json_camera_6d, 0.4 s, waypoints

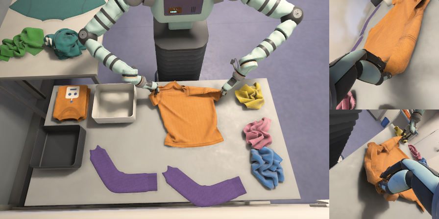R -65 -100 1131, 3 42 91, 100 4 -6, 0, tips 12 38 102, 18 48 105, 2 47 104. L 333 -96 1118, 3 42 91, 73 -63 27, 0, tips 14 -35 103, 18 -47 104, 3 -46 104. Base. Camera 1797, -3 -42 -91
{"right": {"position": [-0.065, -0.100, 1.131], "rotation": [0.063, -0.906, 0.418, 0.997, 0.044, -0.056], "gripper": 0.000, "thumb": [0.012, 0.038, 0.102], "index": [0.018, 0.048, 0.105], "middle": [0.002, 0.047, 0.104]}, "left": {"position": [0.333, -0.096, 1.118], "rotation": [-0.680, -0.655, 0.331, 0.733, -0.626, 0.266], "gripper": 0.000, "thumb": [0.014, -0.035, 0.103], "index": [0.018, -0.047, 0.104], "middle": [0.003, -0.046, 0.104]}, "base": [0.000, 0.000, 0.000]}

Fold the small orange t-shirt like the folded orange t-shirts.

{"right": {"position": [-0.073, -0.107, 1.107], "rotation": [0.063, -0.907, 0.417, 0.997, 0.043, -0.056], "gripper": 0.000, "thumb": [0.018, 0.067, 0.084], "index": [0.016, 0.023, 0.091], "middle": [0.004, 0.037, 0.099]}, "left": {"position": [0.341, -0.104, 1.094], "rotation": [-0.584, -0.727, 0.361, 0.811, -0.541, 0.223], "gripper": 0.000, "thumb": [0.018, -0.067, 0.084], "index": [0.016, -0.025, 0.092], "middle": [0.004, -0.038, 0.099]}, "base": [0.000, 0.000, 0.000]}
